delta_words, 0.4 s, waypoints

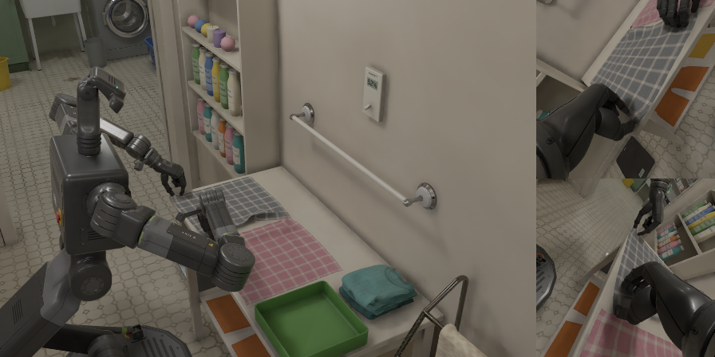R -224 1085 1513, 10 99 11, -41 -6 91, 38, tips 15 19 124, 21 71 125, 4 71 125, -13 72 122, -27 74 109. L -366 1085 1765, 8 100 0, -100 8 4, 8, tips 15 -31 124, 15 -63 125, 7 -44 74, -10 -41 66, -21 -39 59. Base. Camera 1841, -1 50 86, 100 2 0

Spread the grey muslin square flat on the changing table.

R up 7 tipaway 0 close 17t501512499i500494499m500497499r500494500l500494500 L up 7 open 5t500504501i500497500m500500499r500500500l500500500 B500500500
